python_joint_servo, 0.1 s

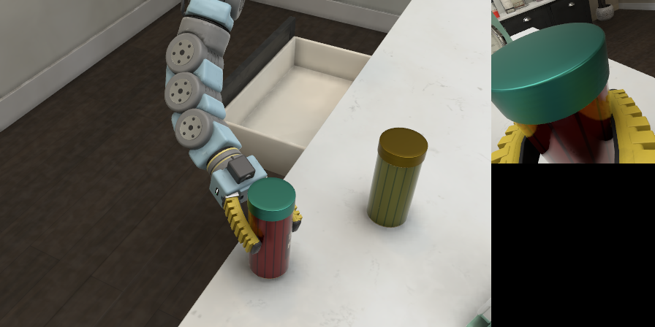R joints 45 22 16 -6 116 -19 -132, 514 -663 1008, 85 -44 -30, -46 -89 0, 61. Torso joints 467. Base. Camera 747 -1194 1677, -35 66 -67, 88 47 0
arm.servo_j([0.791, 0.378, 0.286, -0.107, 2.030, -0.335, -2.307])
arm.gripper.move(0.061)
torso.move(0.467)
base.move(0.000, 0.000, 0.000)

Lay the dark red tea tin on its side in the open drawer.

arm.servo_j([0.694, 0.412, 0.366, -0.150, 1.986, -0.359, -2.352])
arm.gripper.move(0.052)
